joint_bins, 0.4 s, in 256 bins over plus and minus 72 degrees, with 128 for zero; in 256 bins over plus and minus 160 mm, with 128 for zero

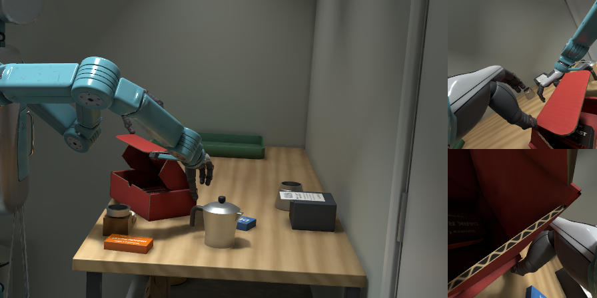R joints 110 35 -137 76 18 25 82, 610 -154 71, 13 31 -94, 53 78 33, 61, tips 6 7 123, 21 83 125, 4 83 126. L joints 54 3 -52 127 0 -96 51, 472 -56 228, 42 -31 -85, -85 19 -49, 69, tips 9 1 123, 21 -83 126, 4 -83 125. Torso joints 288. Base. Camera 297 -1983 548, 20 96 -19, 98 -19 6

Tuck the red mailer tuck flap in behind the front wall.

128 128 128 128 128 128 128 119 132 132 128 128 128 128 128 128 128 129 128 127 127 127 127 129 142 128 128 128 128 128 128 128 128 128 128 128 128 128
